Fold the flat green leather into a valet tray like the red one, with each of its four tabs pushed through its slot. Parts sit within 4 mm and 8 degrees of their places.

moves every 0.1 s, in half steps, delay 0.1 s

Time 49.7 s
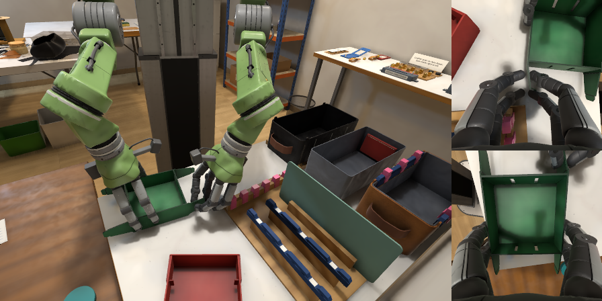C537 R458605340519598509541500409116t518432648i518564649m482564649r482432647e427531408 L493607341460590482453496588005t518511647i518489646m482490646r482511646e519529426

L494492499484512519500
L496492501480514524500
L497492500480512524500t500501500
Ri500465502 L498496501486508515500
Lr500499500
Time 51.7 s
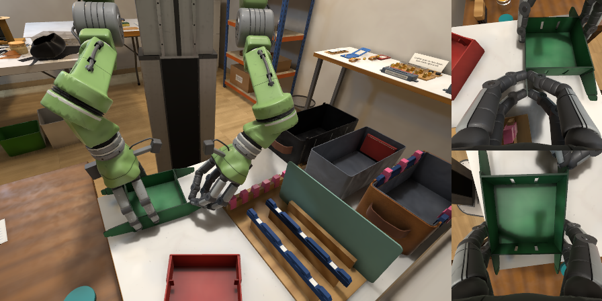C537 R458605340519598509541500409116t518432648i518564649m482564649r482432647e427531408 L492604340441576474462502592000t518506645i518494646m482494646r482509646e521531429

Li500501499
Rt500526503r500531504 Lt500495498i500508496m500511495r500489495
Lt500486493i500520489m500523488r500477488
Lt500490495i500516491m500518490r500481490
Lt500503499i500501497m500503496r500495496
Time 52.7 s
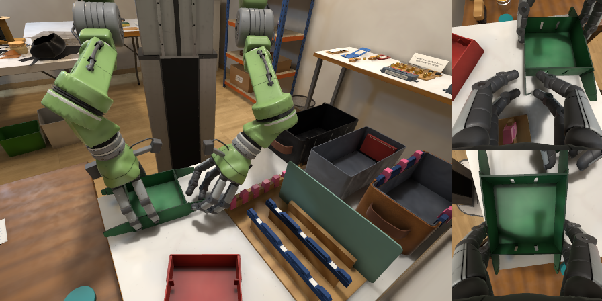C537 R458605340519598509541500409116t518432648i518564649m482564649r482432647e427531408 L491605340441577474462502592029t518523647i518478647m482479646r482521647e521531429

hold
Lt500499500r500499500
hold
hold
Lt500499500i500501500
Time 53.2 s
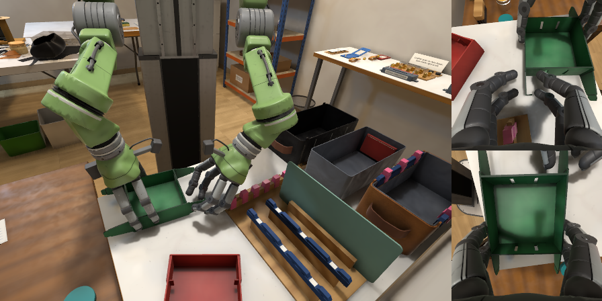C537 R458605340519598509541500409116t518432648i518564649m482564649r482432647e427531408 L491605340441577474462502592030t518523647i518477647m482478647r482522647e521531429

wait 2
L495496511501496504500
L492492520501492509500
L488492525
L484494526
L481498525m500501500
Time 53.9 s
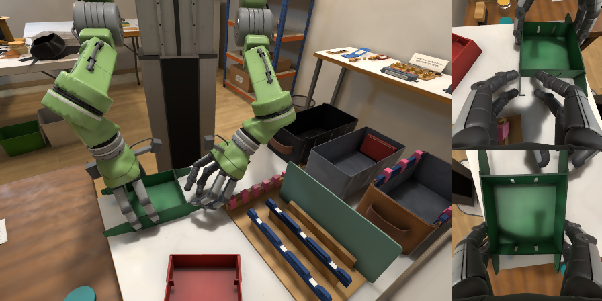C537 R458605340519598509541500409116t518432648i518564649m482564649r482432647e427531409 L490603343439574472458500591028t518522647i518478647m482477647r482522647e521532433

L480498524
Rt500525504i500465502r500530504 L478498520
L477498516
L480500509m500503500
L482500505
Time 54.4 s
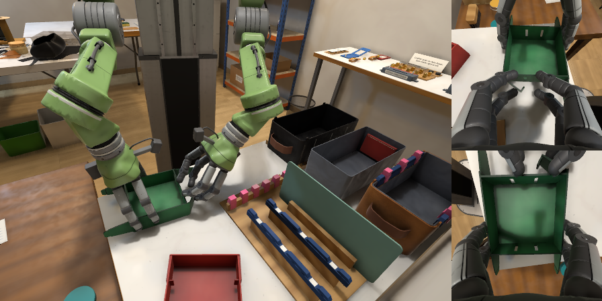C537 R458605340519598509541500409116t518432648i518564649m482564649r482432647e427531408 L484603349439574472458500591028t518522647i518478647m482476647r482522647e520532439

L485500503m500503499
L487500502
L487500499
L489498498
L493498500
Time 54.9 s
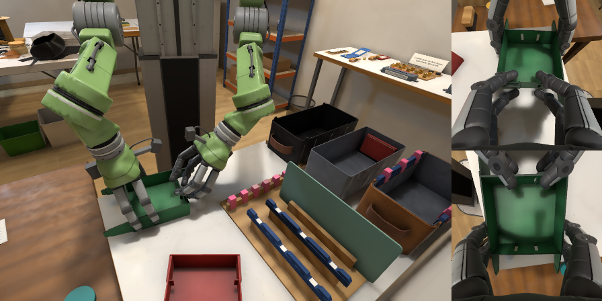C537 R458605340519598509541500409116t518432648i518564649m482564649r482432647e427531408 L480603349439575472458500591028t518522647i518478647m482480646r482522647e520532440

L496498501m500500501
L502498503
L510498508m500500501
L513496508502500496500
L512492506503500491500m500499500
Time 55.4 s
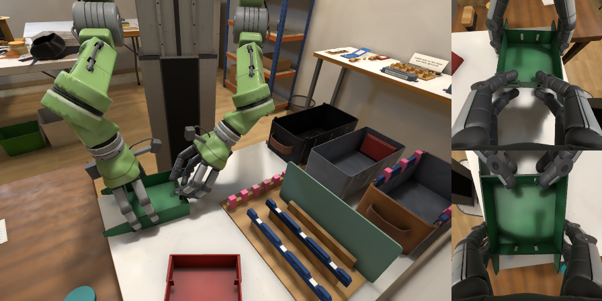C537 R458605340519598509541500409116t518432648i518564649m482564649r482432647e427531408 L481603350439575472458500591028t518522647i518478647m482479647r482522647e520532440

Rt500526504i500464502r501529504 L507494503
hold
hold
hold
L504490509504492495500t500494500i500506500m500506500r500494500
L510482518509482489500t500489500i500512500m500511500r500489500
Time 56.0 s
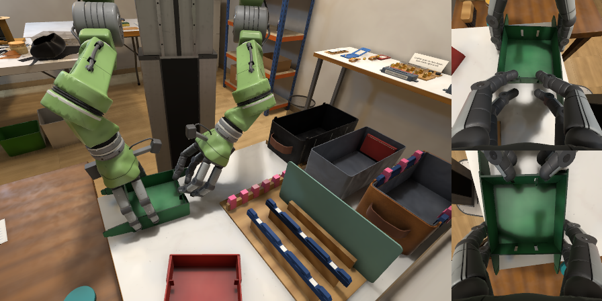C537 R458605340519598508541500409116t518432648i518564649m482564649r482432647e427531408 L482602350443577473458500591028t518522647i518478647m482478647r482522647e520531441

L512476528511472485500t500496499i500506498m500507498r500494498
L511474534513466484500t500488495i500519492m500519492r500481492
L503480539518466487500t500497500i500504500m500504500r500497500
L496488544523470494500t500493498i500509497m500509497r500491497
L488496550526472502500t500504502i500494503m500495503r500505503
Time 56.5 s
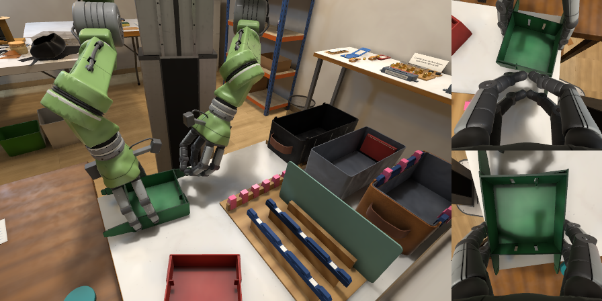C537 R458605340519598508541500409116t518432648i518564649m482564649r482432647e427531408 L485597358460587471436497577000t518509644i518494643m482493643r482507643e520528451

L481500550526476506500t500499500i500502500m500503500r500497500
L484502543522480507500t500490496i500514494m500515493r500486493
L488502532516486506500t500500501i500500501m500501500r500499500
L493502517509492503500t500503502i500495503m500495502r500504502
hold
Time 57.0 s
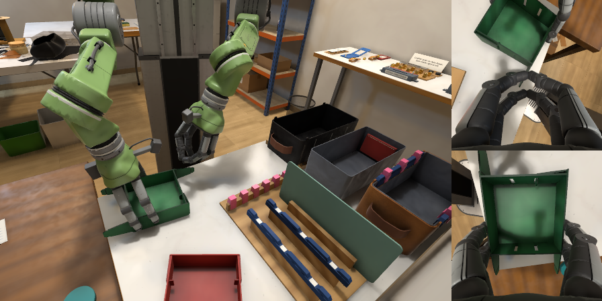C537 R458605340519598508541500409116t518432648i518564649m482564649r482432647e427531408 L482597369462591481422480560000t518508645i518495644m482494645r482506644e522525455

hold
Li500498500
hold
hold
L501512502
L500526503
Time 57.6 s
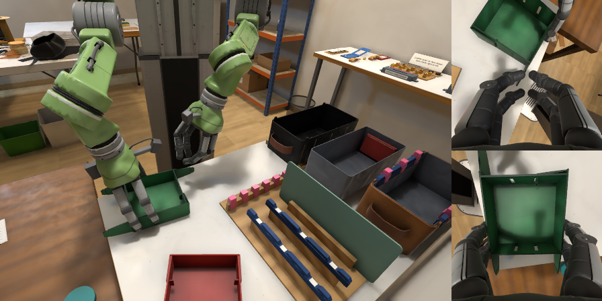C537 R458605340519598508541500409116t518432648i518564649m482564649r482432647e427531408 L481597370462591482422479559005t518510647i518489646m482490646r482510646e522525455

L498532501500498500500
L500530500
L500526500
L500520500498502501500
L498510501494510499500
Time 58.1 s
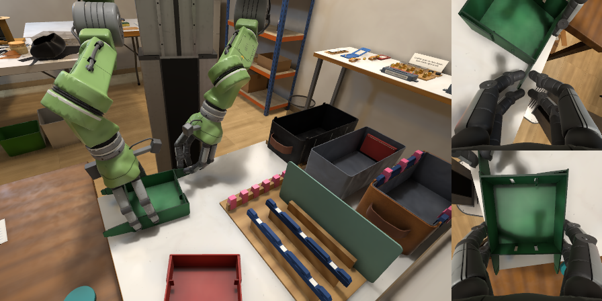C537 R458605340519598508541500409116t518432648i518564649m482564649r482432647e427531408 L481605370462591482421478558005t518510647i518489646m482490646r482510646e521527453

L499502498491520497500
L500500497488528494500
L500498497485532493500
L502498499485534493500i500501500
L502500499487534495500i500502500
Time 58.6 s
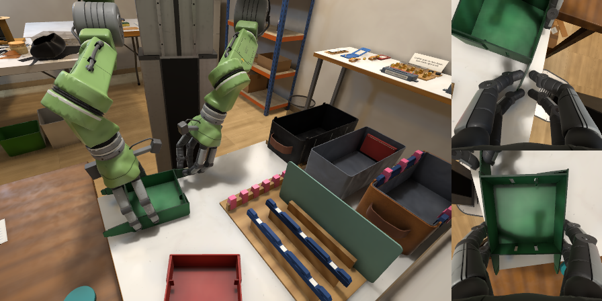C537 R458605340519598508541500409116t518432648i518564649m482564649r482432647e427531408 L481606369462591482436488576007t518510647i518487647m482489647r482510646e521528453

L500500497487530495500
L500500497489526495500i500504499
L498500497489524495500
L498500497491520497500i500505498
L496500498493516497500i500505498
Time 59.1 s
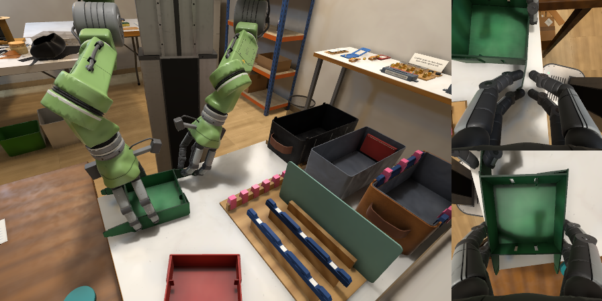C537 R458605340519598509541500409116t518432648i518564649m482564649r482432647e427531408 L482606368461590482458500591007t518510647i518487647m482490646r482510646e521529452

L495500496495514496500i500505498
L493498497496508501500
L493498497496502508500i500505499
L493496497495494518500
L495492496496488525500m500498501
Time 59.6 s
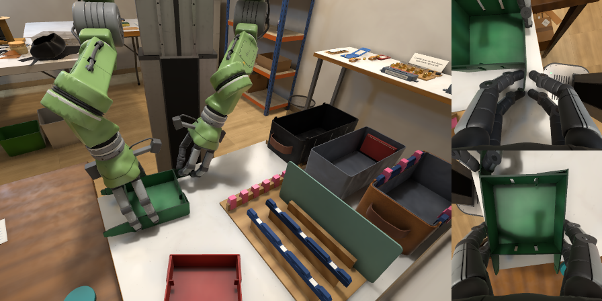C537 R458605340519598509542500409116t518432648i518564649m482564649r482432647e427531408 L480606367458589481465504593005t518510647i518489647m482490646r482510646e521529452

L496490498495486531500i500504498
L497492500495488531500i500501499
L498496501497492519500i500498500
Li500497501
Li500497501
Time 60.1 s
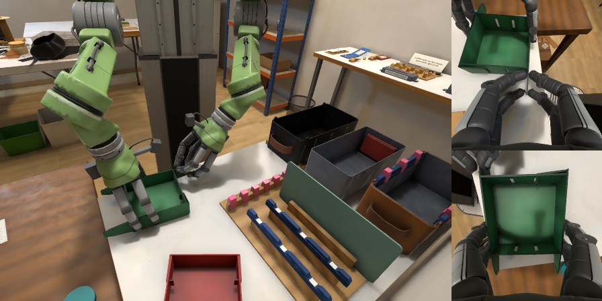C537 R458605340519598509542500409116t518432648i518564649m482564649r482432647e427531408 L479605366442577473455498590002t518510647i518492646m482488647r482510646e520530456

Lm500501500
Lt500497500i500502501r500497500
Lt500495500i500504500r500495500
Lt500495500i500505500
Lt500498499i500504498m500506498r500496498
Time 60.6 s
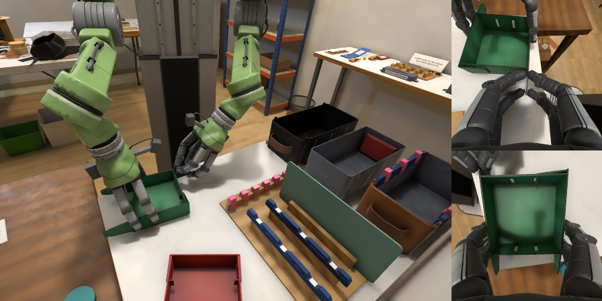C537 R458605340519598509542500409116t518432648i518564649m482564649r482432647e427531408 L479605366442577473455498589000t518507647i518492647m482488647r482508647e520530456

Lt500489494i500517491m500520490r500484491
Lt500480488i500529481m500533481r500472482
Lt500477485i500533477m500536476r500467477
Lt500480488i500528481m500531480r500470480
Lt500485491i500521487m500524486r500476486
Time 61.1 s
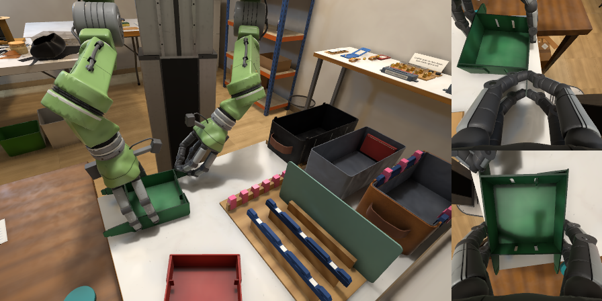C537 R458605340519598508541500409116t518432648i518564649m482564649r482432647e427531408 L479605366442577473455498589000t518506645i518496645m482493646r482506645e520530456

hold
Li500522487
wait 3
Lt500492496i500512494m500513494r500487494
Lt500499500i500501500m500501500r500499500
Lt500502500i500498500m500499500r500501500
Lt500502500i500498500m500499500r500501500
Lt500503500i500497500m500499499r500502499
Lt500503500i500497500m500498499r500502499
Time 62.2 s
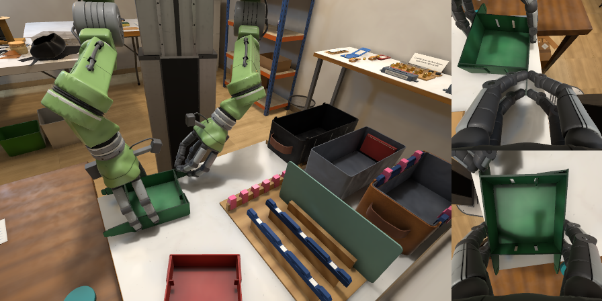C537 R458605340519598508541500409116t518432648i518564649m482564649r482432647e427531408 L479605366442577473455498589000t518508646i518495645m482490647r482508646e520530456

Lt500508500i500490501m500491499r500510500
Lt500512501i500486502m500486500r500513501
hold
Li500492501m500495501
Lt500502500
